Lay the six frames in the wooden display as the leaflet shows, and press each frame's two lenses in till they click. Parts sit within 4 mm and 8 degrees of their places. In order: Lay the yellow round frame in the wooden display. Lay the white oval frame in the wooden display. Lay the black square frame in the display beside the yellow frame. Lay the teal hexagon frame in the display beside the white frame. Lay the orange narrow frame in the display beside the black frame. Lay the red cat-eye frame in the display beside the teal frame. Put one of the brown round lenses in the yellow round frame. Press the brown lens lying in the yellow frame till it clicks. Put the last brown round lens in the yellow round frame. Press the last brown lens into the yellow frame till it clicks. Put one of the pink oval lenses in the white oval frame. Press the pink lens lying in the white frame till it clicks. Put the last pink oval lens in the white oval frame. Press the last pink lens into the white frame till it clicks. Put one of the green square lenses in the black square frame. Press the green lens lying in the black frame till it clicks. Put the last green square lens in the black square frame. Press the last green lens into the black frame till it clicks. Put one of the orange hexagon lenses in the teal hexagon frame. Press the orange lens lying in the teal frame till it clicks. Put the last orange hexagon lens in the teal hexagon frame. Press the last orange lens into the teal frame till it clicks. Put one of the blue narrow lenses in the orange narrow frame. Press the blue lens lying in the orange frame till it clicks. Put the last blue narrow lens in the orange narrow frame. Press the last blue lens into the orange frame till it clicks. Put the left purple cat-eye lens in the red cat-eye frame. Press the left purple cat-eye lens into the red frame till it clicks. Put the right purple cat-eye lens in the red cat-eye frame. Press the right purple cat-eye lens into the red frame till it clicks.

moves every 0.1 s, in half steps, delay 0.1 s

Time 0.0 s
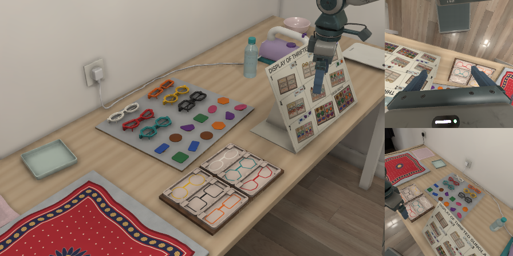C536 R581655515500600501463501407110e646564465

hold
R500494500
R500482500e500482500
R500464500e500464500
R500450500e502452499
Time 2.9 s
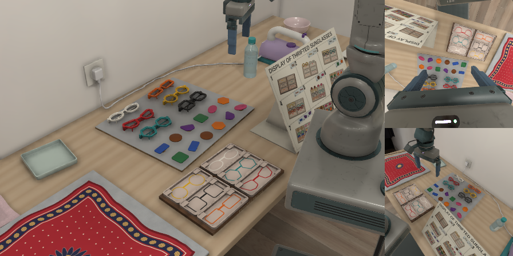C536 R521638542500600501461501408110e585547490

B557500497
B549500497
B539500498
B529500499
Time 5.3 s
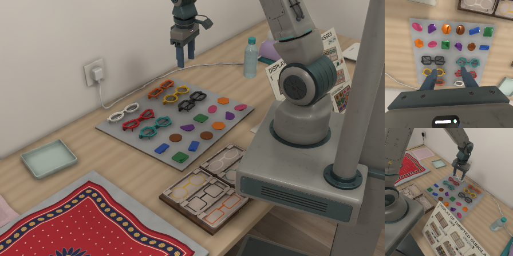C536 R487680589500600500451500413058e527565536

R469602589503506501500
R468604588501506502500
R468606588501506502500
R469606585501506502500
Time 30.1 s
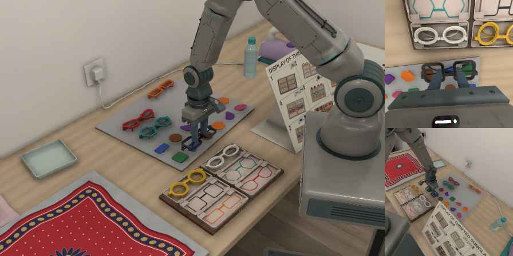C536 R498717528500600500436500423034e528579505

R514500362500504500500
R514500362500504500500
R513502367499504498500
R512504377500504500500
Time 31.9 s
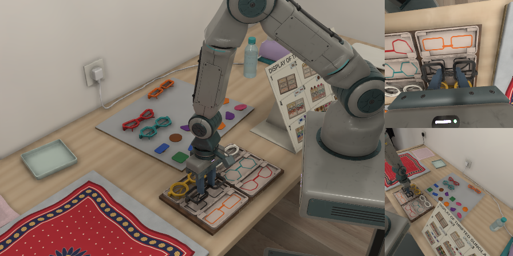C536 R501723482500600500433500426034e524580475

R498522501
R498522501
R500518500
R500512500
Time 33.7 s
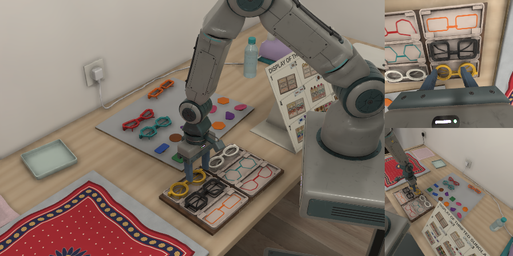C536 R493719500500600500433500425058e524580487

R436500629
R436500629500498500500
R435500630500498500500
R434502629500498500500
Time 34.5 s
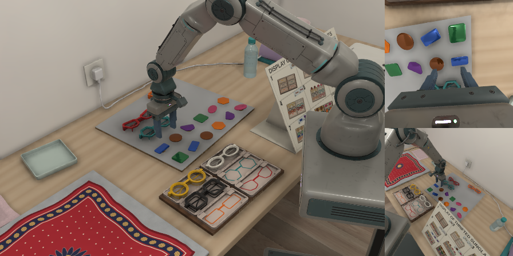C536 R467720553500600500436500423058e516601516

R462520572
R475520544
R488516521
R496508508
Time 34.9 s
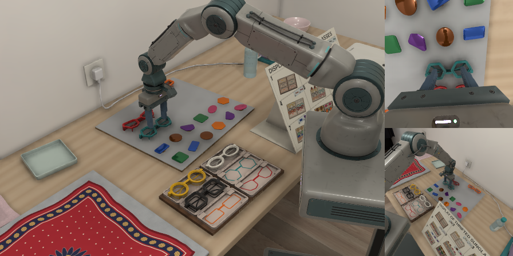C536 R461723567500600500437500423058e515611523

hold
hold
hold
R498504501
R497510502500498500500
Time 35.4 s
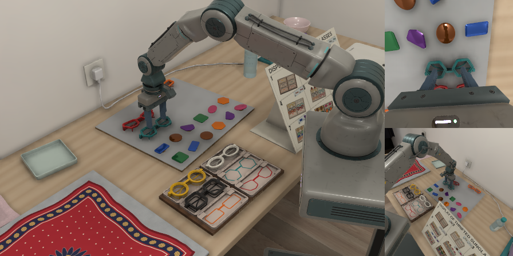C536 R461724567500600500437500423058e515612523

R497516502
R498518501
R500518500
R500516500
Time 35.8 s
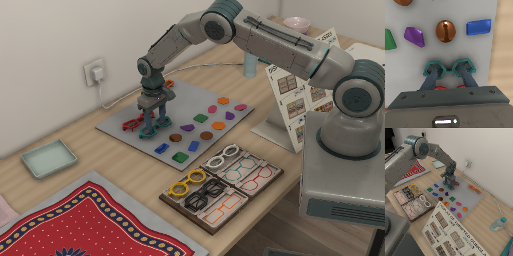C536 R460727568500600500437500422058e514615524

R500510500
R498504501
hold
R500500500
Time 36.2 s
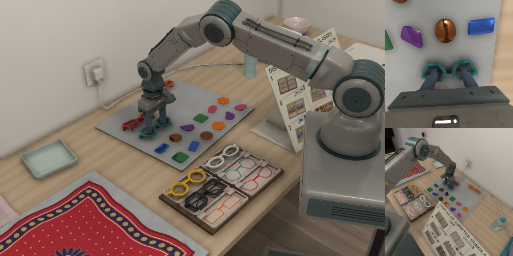C536 R460729568500600500437500422058e514616524

hold
R500500500500500500460
R500500500500500500460
R500500500500500500460
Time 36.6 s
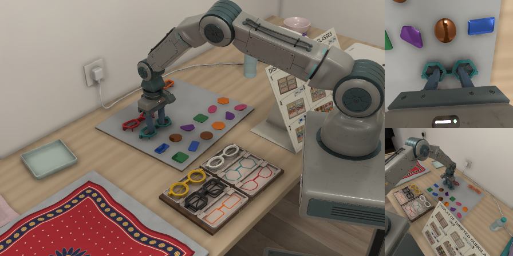C536 R460729568500600500437500422039e514616524

R500500500500500500490
R500500500500500500490
R500500500500500500490
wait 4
R502482499
R508462494
R524442481e513438476
R547440463499502498500
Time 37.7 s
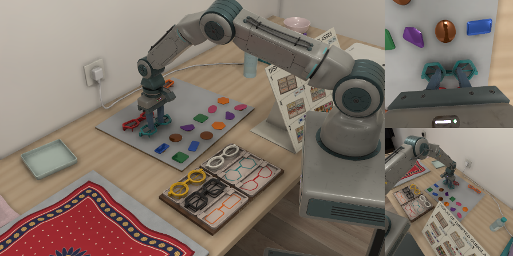C536 R461724567500600500437500422039e515609522

R574456442
R597480426500502500500
R612496415500504500500
R615498413
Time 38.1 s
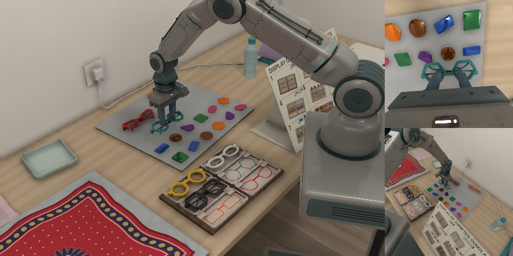C536 R477717554499600500436500423039e522591514

R615498413
R615500413499502498500
R614500411499504498500
R614500411499504498500
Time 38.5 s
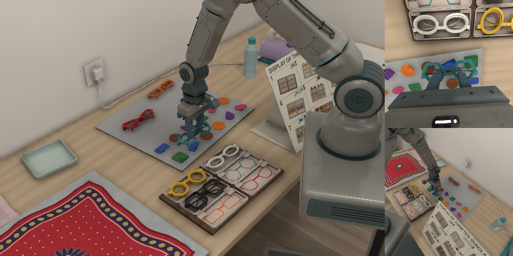C536 R497717538499600500435500424039e528581510

R612502415
R606504422501502497500
R586510435
R565516450499502498500
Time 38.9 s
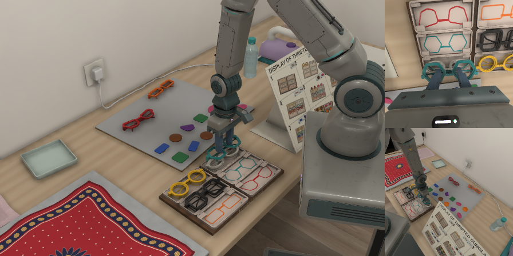C536 R522718518500600500433500426039e535573508

R538520471
R519520485
R505514494
R502508499
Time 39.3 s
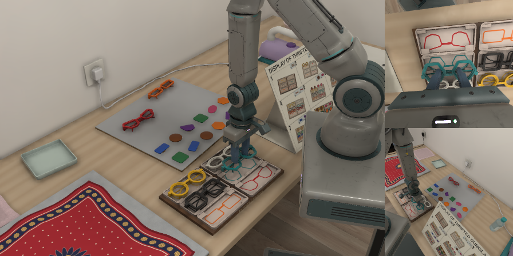C536 R528722513500600500433500426039e534576511

R501504502
hold
hold
hold
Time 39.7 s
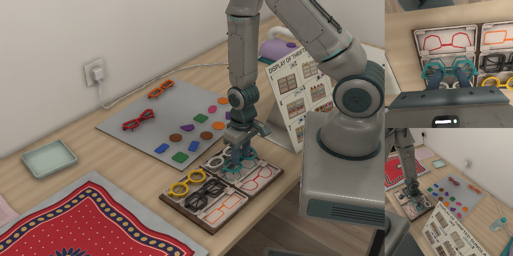C536 R529723513500600500433500426039e534576512

R500504500
R503510501
R503518501
R503522501
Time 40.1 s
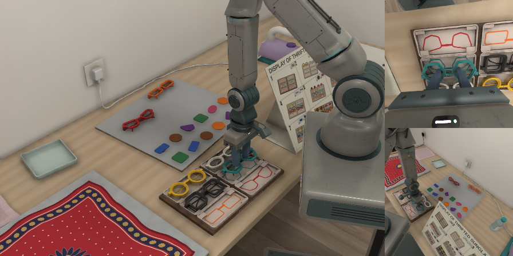C536 R529725513500600500433500426039e532578514

R500522500
R500520500
R500512500
R500506500501500502520
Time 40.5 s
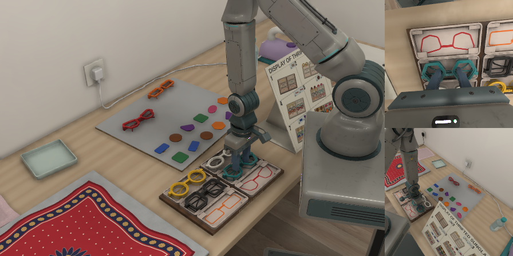C536 R529729513500600500433500426039e530582516

hold
hold
hold
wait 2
R500484500
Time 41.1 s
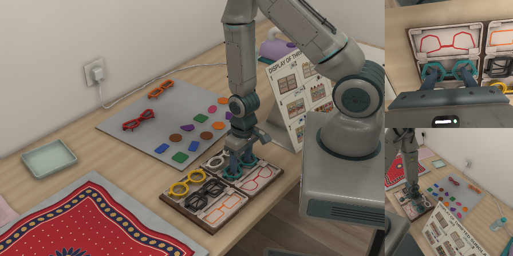C536 R529729513500600500433500426059e530582517

R498466504
R489458512
R476462529499496498500
R450476554499492498500
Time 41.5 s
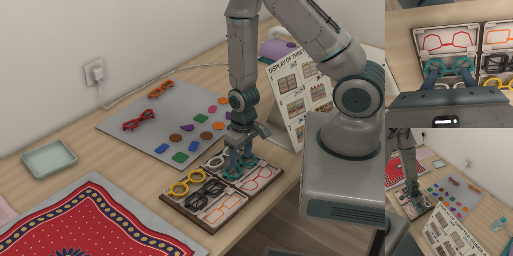C536 R528722514500600500433500426059e534575512

R430492578500488500500
R417500594500486500500
R410502602500484500500
R408500605500484500500
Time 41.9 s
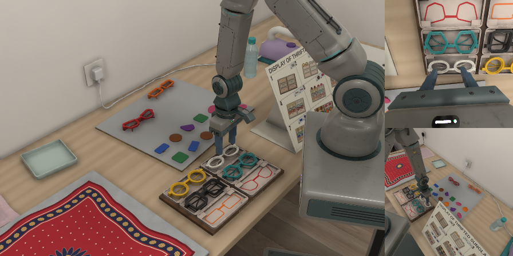C536 R514720531500600500440500420059e532579515

R408502605501484502500
R408500605501484502500
R409500604500484500500
R406500604500484500500
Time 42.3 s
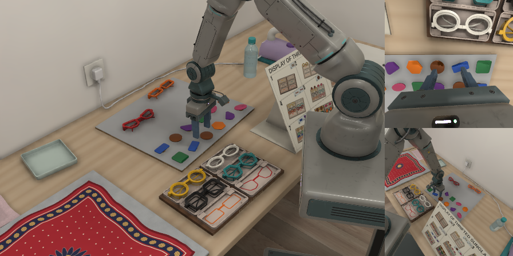C536 R495720553500600500449500414059e528588523

R406502604501484502500e472570541
R406502604501484502500e474578540
R410500602501486502500e478588545
R417500591499486503500e482592544
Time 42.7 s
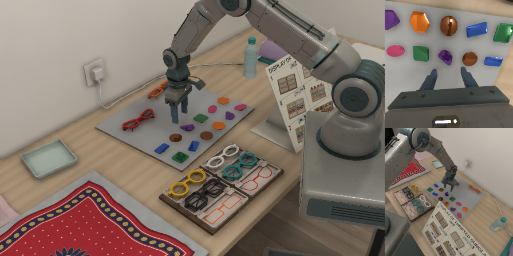C536 R477720575501600500459500409059e523604532

R430500578499488503500e487588538
R450500554501492502500
R468500534501496502500
R484500516501498502500
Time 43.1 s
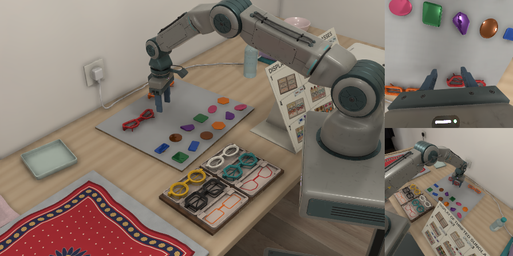C536 R465720589501600499466500406059e521620538

R495500506
hold
hold
B501500499
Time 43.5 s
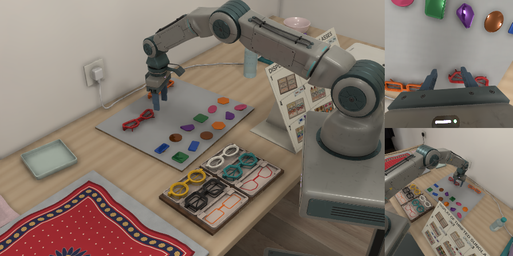C536 R464720590500600500466500406059e521621538

B509500492
B523500478
R499502506 B539499464
B551499459
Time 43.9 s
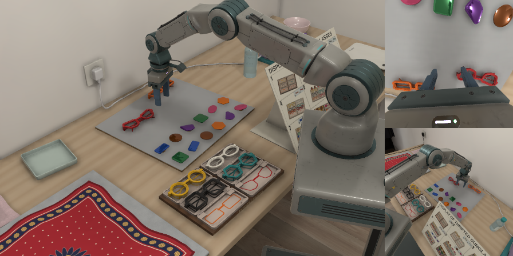C536 R465720600500600500461500408059e519620542

B557499454
R500500500 B556499453
B549499456
B537500466
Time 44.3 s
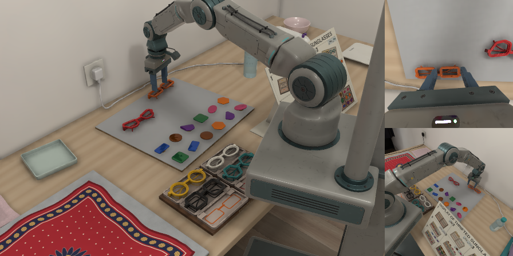C536 R461721629500600500447500415059e506621566

B521501481
R499498496
hold
hold
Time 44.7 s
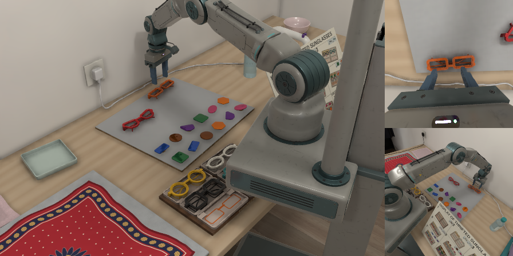C536 R460720634500600500445500416059e503621570

hold
R500500500
hold
hold
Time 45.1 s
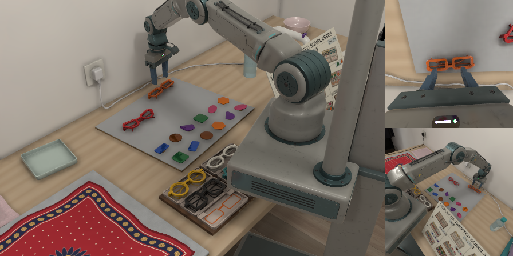C536 R461720635500600500445500417059e504620570

hold
hold
hold
R502504496 B500500500
